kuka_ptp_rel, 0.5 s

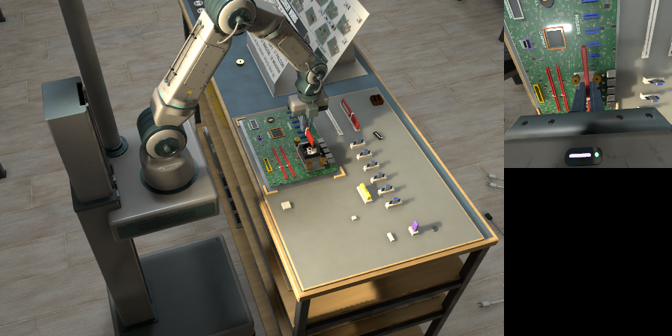R joints 0 26 7 118 -5 36 -79, 496 46 113, 0 0 -100, 100 -2 0, 6. Torso joints 542. Base. Camera -25 -1017 1257, 20 63 -75, 95 -32 -1

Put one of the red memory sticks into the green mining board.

PTP_REL {A1 4.96, A2 -1.65, A3 -0.68, A4 13.04, A5 -0.67, A6 -11.68, A7 -4.47}
GRIP(0.0)
